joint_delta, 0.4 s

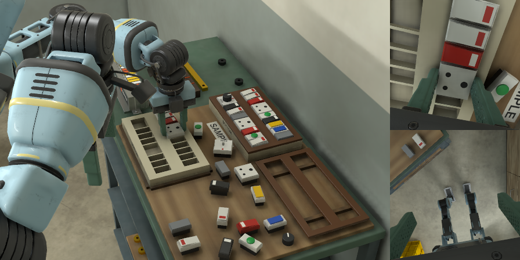R joints 143 18 -71 89 -64 115 -99, 425 -63 359, 0 0 -100, 0 -100 0, 110. L joints 113 70 -86 103 -92 88 147, 483 411 53, 1 -1 -100, 91 41 1, 44. Torso joints 388. Base. Camera 628 -751 934, -6 79 -60, 100 6 -2

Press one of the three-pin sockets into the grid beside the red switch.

R505498502497502503500500 L531500470505507502506515 T498 B500500500
